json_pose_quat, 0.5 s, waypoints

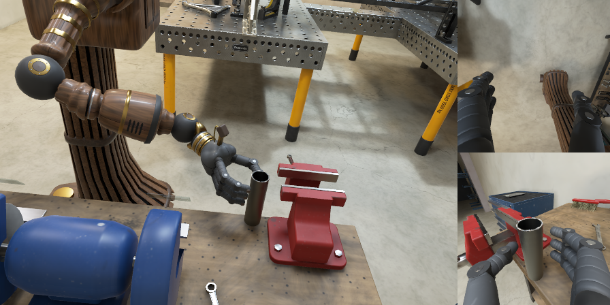R 524 -656 1004, 76 -63 -20, -64 -77 0, 54, tips 0 -36 145, 23 36 146, 0 36 146, -23 36 146. L 435 370 1201, 0 0 -100, 0 -100 0, 126, tips 0 76 145, 23 -74 147, 0 -74 147, -23 -74 147. Camera 450 -1236 1502, 2 81 -58, 99 4 9
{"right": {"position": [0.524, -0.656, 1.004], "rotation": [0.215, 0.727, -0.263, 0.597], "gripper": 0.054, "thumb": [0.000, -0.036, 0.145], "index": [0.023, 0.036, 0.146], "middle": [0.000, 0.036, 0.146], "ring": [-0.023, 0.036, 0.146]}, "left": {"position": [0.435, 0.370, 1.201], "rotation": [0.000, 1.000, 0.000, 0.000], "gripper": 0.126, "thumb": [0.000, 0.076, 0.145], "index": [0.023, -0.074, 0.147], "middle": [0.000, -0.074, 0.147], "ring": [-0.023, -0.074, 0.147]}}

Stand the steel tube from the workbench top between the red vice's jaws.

{"right": {"position": [0.529, -0.660, 1.004], "rotation": [0.214, 0.727, -0.262, 0.597], "gripper": 0.041, "thumb": [0.000, -0.033, 0.145], "index": [0.023, 0.025, 0.147], "middle": [0.000, 0.025, 0.147], "ring": [-0.023, 0.025, 0.147]}}
